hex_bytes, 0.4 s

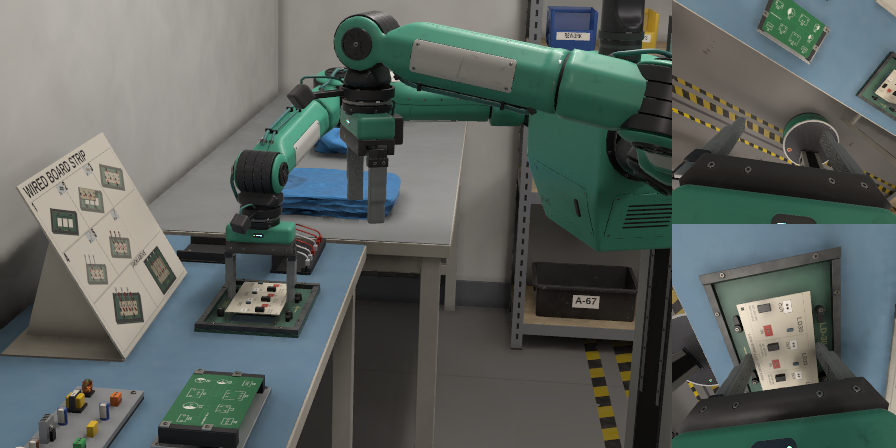R -118 622 1795, 0 100 -1, -99 0 13, 89. L 43 363 1412, 0 100 0, -20 0 98, 110. Base. Camera 653, 0 27 96, 100 -1 0

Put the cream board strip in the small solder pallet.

801808883800800800438800800800800800800000800800800
